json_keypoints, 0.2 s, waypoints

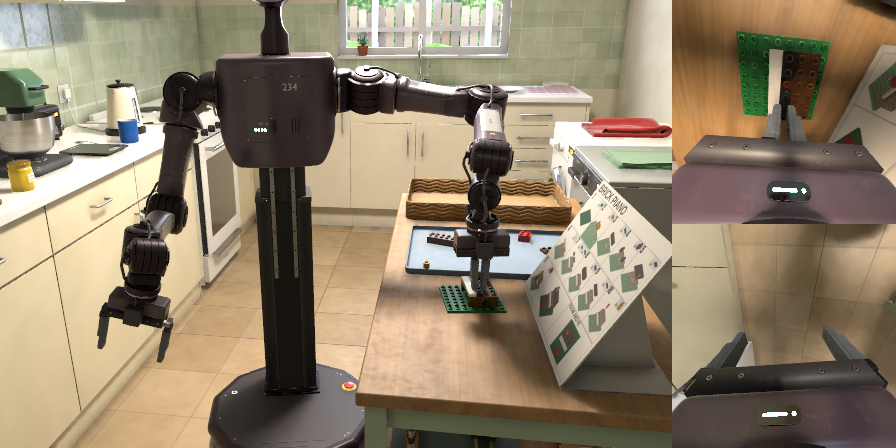R 528 -302 -16, -1 -27 -96, 8 96 -27, 110. L 442 433 54, 0 0 -100, 7 100 0, 8. Base. Camera 1653 50 623, -94 6 -33, 6 100 -2
{"right": {"points": [529.4, -270.3, 99.5, 522.9, -364.7, 1.2, 532.8, -239.8, -33.5]}, "left": {"points": [441.2, 432.7, 173.5, 442.7, 447.2, 53.6, 440.6, 418.9, 53.5]}, "base": [0.0, 0.0, 0.000]}

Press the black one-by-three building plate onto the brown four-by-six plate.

{"right": {"points": [530.2, -270.6, 99.7, 523.7, -364.9, 1.3, 533.6, -240.0, -33.3]}, "left": {"points": [441.5, 432.9, 165.7, 442.4, 443.4, 45.7, 440.8, 423.0, 45.7]}, "base": [0.0, 0.2, 0.000]}
